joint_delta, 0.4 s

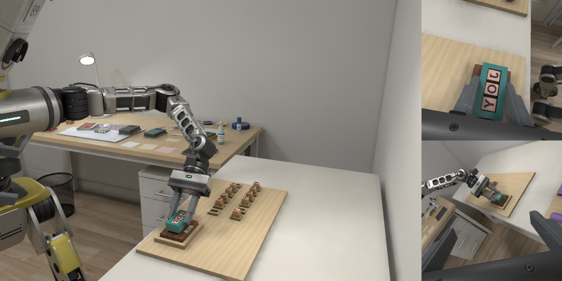R joints 33 31 -1 132 -90 88 14, 371 -101 277, 27 87 -42, 80 -44 -40, 110. L joints 89 68 -109 95 -46 46 -74, 463 236 61, 17 -69 -71, -97 -23 0, 37. Torso joints 346. Base. Camera 991 -317 508, -58 76 -30, 80 61 -1

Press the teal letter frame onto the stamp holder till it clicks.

R501500499499499500500500 L482494502490505491485490
